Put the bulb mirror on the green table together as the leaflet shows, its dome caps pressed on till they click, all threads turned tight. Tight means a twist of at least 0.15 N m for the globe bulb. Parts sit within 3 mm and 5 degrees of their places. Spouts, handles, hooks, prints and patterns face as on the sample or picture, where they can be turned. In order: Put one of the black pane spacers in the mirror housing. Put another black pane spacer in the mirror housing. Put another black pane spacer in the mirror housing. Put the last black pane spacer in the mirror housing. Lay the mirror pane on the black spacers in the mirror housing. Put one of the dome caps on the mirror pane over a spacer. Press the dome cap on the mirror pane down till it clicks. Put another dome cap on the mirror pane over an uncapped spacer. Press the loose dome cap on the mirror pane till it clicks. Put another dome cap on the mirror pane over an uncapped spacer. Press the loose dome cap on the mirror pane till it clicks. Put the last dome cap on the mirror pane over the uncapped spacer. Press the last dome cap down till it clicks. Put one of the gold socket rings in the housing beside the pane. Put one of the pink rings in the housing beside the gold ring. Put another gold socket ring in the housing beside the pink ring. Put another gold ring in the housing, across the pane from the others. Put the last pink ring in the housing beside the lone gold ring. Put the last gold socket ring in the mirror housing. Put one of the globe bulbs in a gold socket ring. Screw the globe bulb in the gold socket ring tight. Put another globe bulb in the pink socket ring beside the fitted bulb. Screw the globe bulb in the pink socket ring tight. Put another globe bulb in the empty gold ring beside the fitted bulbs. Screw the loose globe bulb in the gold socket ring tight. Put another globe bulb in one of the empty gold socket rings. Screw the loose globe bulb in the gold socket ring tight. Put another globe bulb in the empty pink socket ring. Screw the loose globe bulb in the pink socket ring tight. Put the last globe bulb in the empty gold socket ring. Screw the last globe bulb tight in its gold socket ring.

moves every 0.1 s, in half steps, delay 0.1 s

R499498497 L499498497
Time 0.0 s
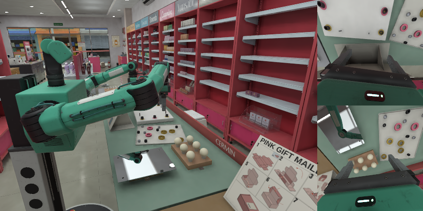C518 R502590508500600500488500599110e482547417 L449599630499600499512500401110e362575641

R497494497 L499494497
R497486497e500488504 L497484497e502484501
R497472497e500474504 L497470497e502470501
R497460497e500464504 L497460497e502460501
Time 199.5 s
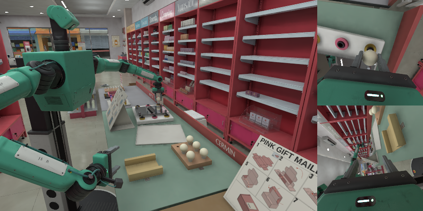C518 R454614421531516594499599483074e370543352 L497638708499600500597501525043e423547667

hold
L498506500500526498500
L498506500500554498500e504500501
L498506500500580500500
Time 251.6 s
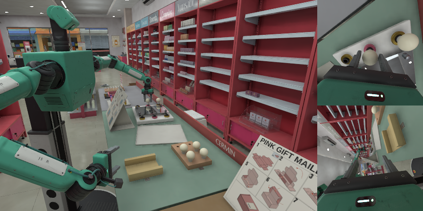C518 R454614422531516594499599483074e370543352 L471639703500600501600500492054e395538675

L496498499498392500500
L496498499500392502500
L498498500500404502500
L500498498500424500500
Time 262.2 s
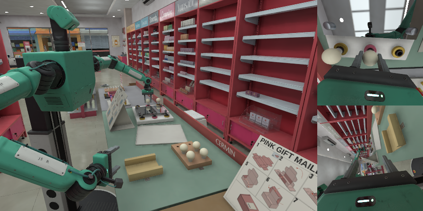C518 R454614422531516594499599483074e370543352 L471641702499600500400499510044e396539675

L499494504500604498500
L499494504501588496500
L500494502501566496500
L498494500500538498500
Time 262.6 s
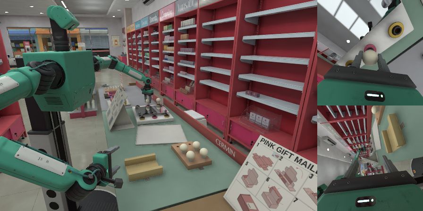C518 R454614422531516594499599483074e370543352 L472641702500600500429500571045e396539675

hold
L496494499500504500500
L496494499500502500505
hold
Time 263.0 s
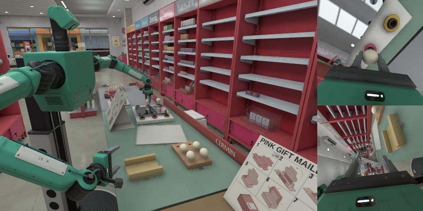C518 R454614422531516594499599483074e370543352 L472640702500600500438500578043e396539675

L496496499500502500500
L496496499500510500500
L496496499500518500500
L496496499500522500500
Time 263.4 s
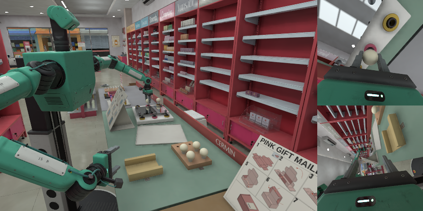C518 R454614422531516594499599483074e370543352 L472640702500600500443500582043e396539675

L496496499500524500500
L496496499500518500500
hold
hold
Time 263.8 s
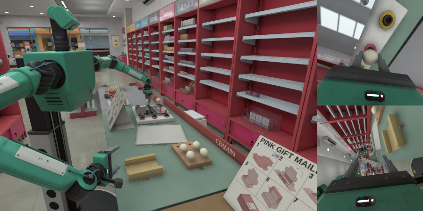C518 R454614422531516594499599483074e370543352 L472640702500600499451500587043e396539675

L498496502502504500517
hold
hold
L498498498
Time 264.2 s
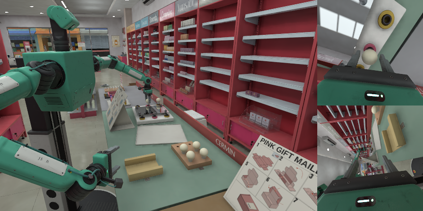C518 R454614422531516594499599483074e370543352 L471640703500600500452500588060e396539675

L498496498
L498486498500494500500
L498472498500486500500
L496454497500478500500
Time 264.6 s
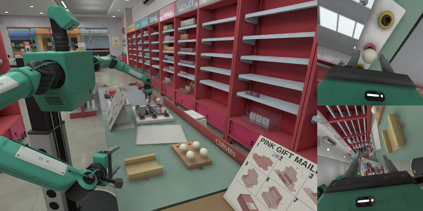C518 R454614422531516594499599483074e370543352 L472637702500600500448500585060e395537675

L496440497500470500500
L499438494500466500500
L503444484498466500500
L506456468498466500500
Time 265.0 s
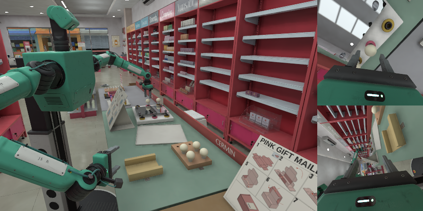C518 R454614422531516594499599483074e370543352 L472625701500600500429500570060e393529675

L510466453500464500500
L518480434500464500500
L522490421500464500500
L523496415500464500500
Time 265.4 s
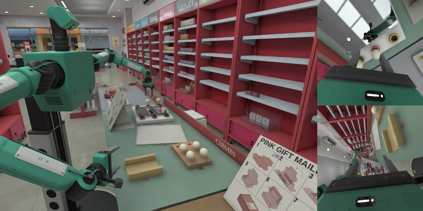C518 R454614422531516594499599483074e370543352 L477621685500600500411500546060e392527675

L523498415500464500500
L521498414498464500500
L521498414498464500500
L523496415500464500500
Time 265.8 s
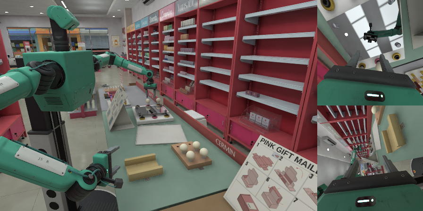C518 R454614422531516594499599483074e370543352 L482621666500600500402500520060e394533675

L523498415500464500500
L523498415500464500500
L523498417498464500500
L520498420498466500500
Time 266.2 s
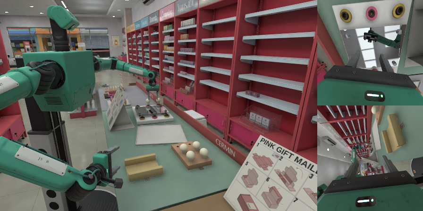C518 R454614422531516594499599483074e370543352 L487621650500600500400500496060e400545674

L519496426500468500500
L514498442500476500500
L509500459500484500500
L504498480500492500500
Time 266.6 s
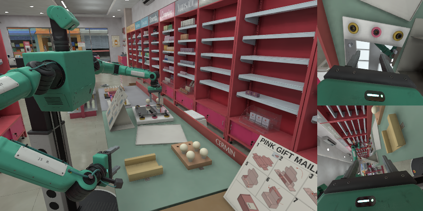C518 R454614421531516594499599483074e370543352 L491621636500600500403500477060e405555671

hold
hold
hold
hold
L498500500
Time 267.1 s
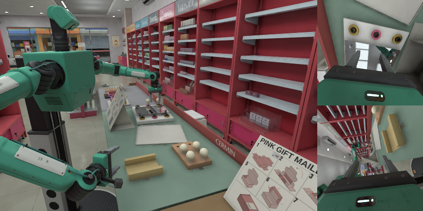C518 R454614422531516594499599483074e370543352 L491621636500600500403500477060e405556671

L498500498
L498500498
hold
hold
Le504492501
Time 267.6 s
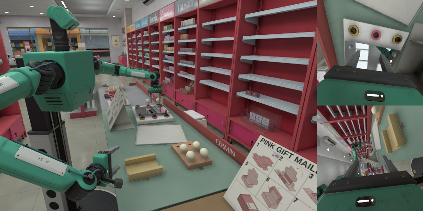C518 R454614422531516594499599483074e370543352 L491621636500600500403500477060e406556671

Le506480503
Le506476503
L498498500e506476503
Le508478501
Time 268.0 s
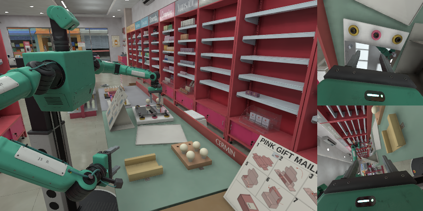C518 R454614422531516594499599483074e370543352 L491621636500600500403500477060e407551672

Le506484501
Le506482501
hold
Le506482501
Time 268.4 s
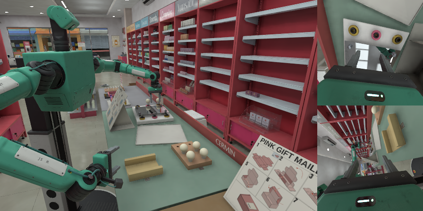C518 R454614422531516594499599483074e370543352 L491621636500600500403500477060e407547672

hold
Le508486499
Le508484499
hold
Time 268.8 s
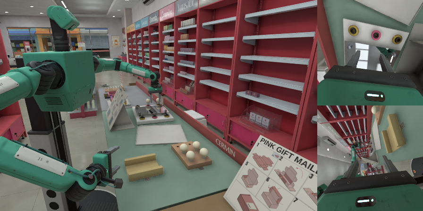C518 R454614422531516594499599483074e370543352 L491621636500600500403500477060e409543672

Le506484501
hold
Le508486499
hold
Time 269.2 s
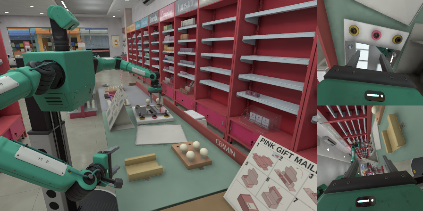C518 R454614422531516594499599483074e370543352 L491621636500600500403500477060e409540672

Re502500498 Le508484499
L498498500
Re502502498 Le509482497
hold
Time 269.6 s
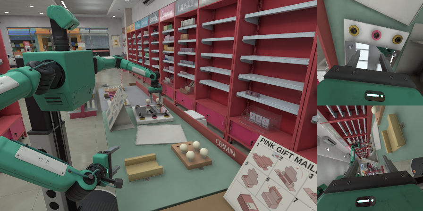C518 R454614422531516594499599483074e370543352 L491621636500600500403500477060e410537672

Re502502498 Le509482497
Le509480495
Re504498499 Le511478496
Le509480495
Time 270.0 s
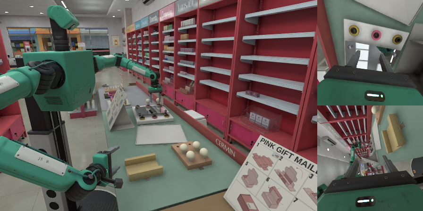C518 R454614422531516594499599483074e370542352 L491621636500600500403500477060e412533672

Le509480495
Le509476495
Le516472493
L498498502
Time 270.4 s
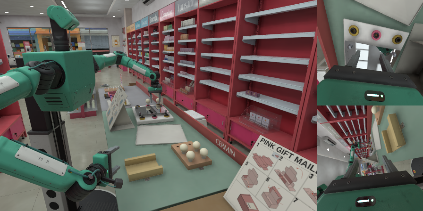C518 R454614422531516594499599483074e370543352 L491621636500600500403500477060e413528671

L498498502
hold
hold
L502500480500498500500
L510500457500496500500e530496489
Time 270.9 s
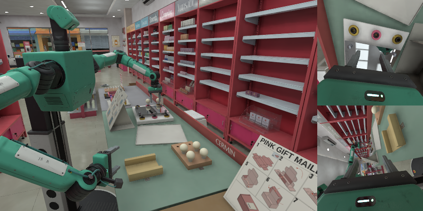C518 R454614422531516594499599483074e370543352 L491621636500600500403500476060e414528670

L518500432500492500500e546504484
L522502412500490500500e557510478
L524504401500490500500e570514470
Re502500500 L524502397500488500500
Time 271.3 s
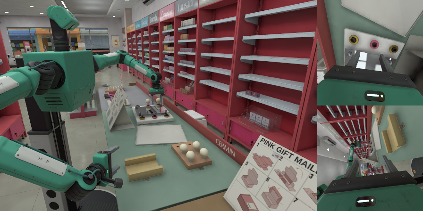C518 R454614421531516594499599483074e370543352 L497622617500600500405500470060e426530665

L524502397498488500500
L526502397498488500500e583492446
L526502397498488500500e582488441
L526502397500488500500e581492435
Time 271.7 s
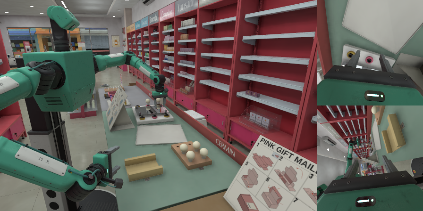C518 R454614421531516594499599483074e370543352 L502622597500600500408500462060e444529655

L524504399500488500500e577498430
L526502399498488500500e572500427
L526502397498488498500
L524502397500488498500
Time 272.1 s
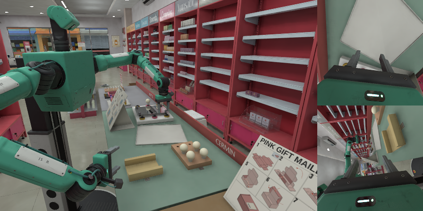C518 R454615421531516594499599483074e370543352 L509624572500600500412500452060e459528639

L526502399500488500500
L526504399498488500500e556510414
L526504399498488500500e550510413
L526502399498488500500e544508410
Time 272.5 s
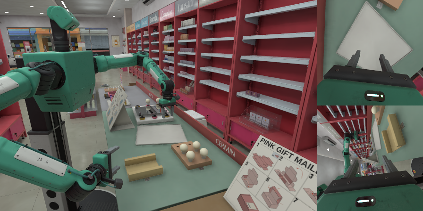C518 R454614421531516594499599483074e370542352 L515625552500600500416500445060e471530621

L526504399500488500500
L526502399500488498500
L526502399498488498500
L526502399498488500500e524516401
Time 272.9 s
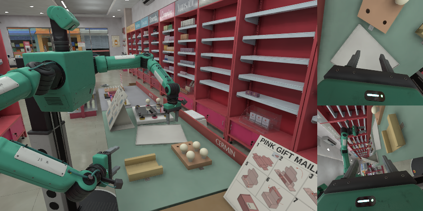C518 R454614421531516594499599483074e370543352 L521626529500600500422500438060e479534600

L526502399500488500500
L526504399500488498500
L526506401498488500500
L525510405498488500500e499530392
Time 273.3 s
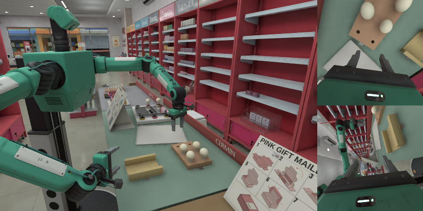C518 R454615421531516594499599483074e370543352 L527627506500600500428500431060e482539578

L520520420500490498500
L515530440500494498500
L508536465500496500500
L505534485
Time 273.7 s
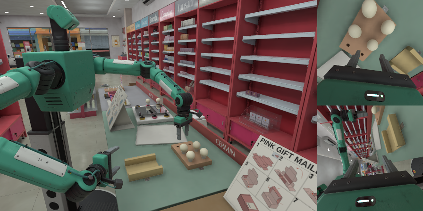C518 R454615421531516594499599483074e370543352 L532632490499600500433500426060e480546560

L500520498
hold
hold
hold
